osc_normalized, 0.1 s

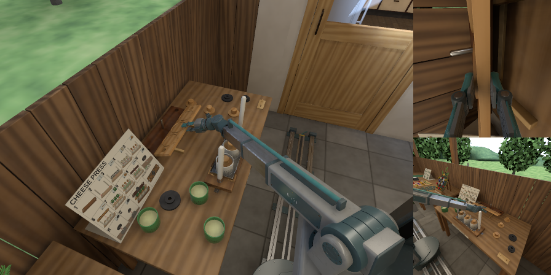R 795 -512 102, 90 0 -44, -44 0 -90, 20. Base. Camera 329 331 1030, 25 -64 -73, -93 -36 -1

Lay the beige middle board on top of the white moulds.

[-0.095, 0.009, 0.106, -0.003, -0.025, 0.000, 1.00, 0.000, 0.000, 0.000]
